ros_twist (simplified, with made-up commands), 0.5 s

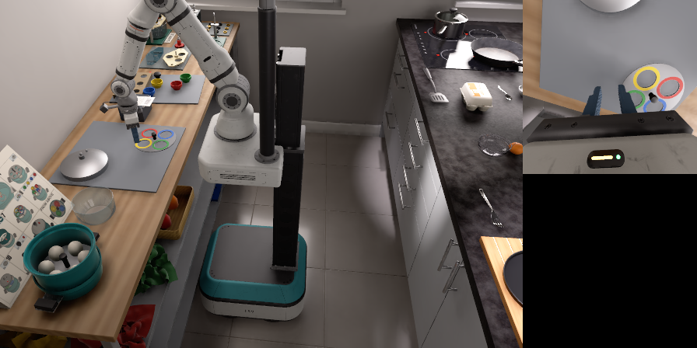R 446 38 112, -2 3 -100, 42 -91 -4, 29. Base. Camera -191 1341 1106, 9 -75 -66, -99 -11 -1

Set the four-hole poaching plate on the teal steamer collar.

twist: {linear: {x: -0.033, y: -0.221, z: -0.060}, angular: {x: -0.03, y: -0.03, z: 0.00}}
gripper: {position: 0.029}
cmd_vel: {linear: {x: 0.000, y: 0.000}, angular: {z: 0.000}}
